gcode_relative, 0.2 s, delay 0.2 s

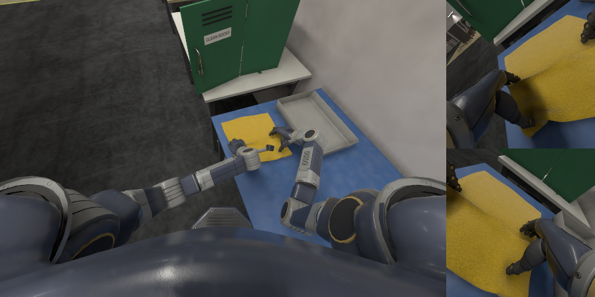R 509 -285 19, 2 12 -99, 94 32 5, 89, tips 16 -7 124, 21 97 126, 4 97 125, -13 97 122, -27 98 105. L 439 -90 19, 6 -7 -100, -94 -33 -3, 96, tips 16 8 123, 21 -104 125, 4 -106 125, -13 -107 121, -28 -104 102. Base. Head 0 62. Camera 96 0 715, 47 0 -88, 0 -100 0

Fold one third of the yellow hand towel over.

T1 G91 G1 X3.4 Y0.8 Z0.1 A0.2 B0.2 C-0.1 S95.9
T1 M100 (thumb) -0.3 -2.9 -1.1
T1 M100 (index) 0.0 2.6 -0.6
T1 M100 (middle) 0.0 2.7 0.0
T1 M100 (ring) 0.1 3.1 -0.1
T1 M100 (little) 0.2 1.1 -0.3
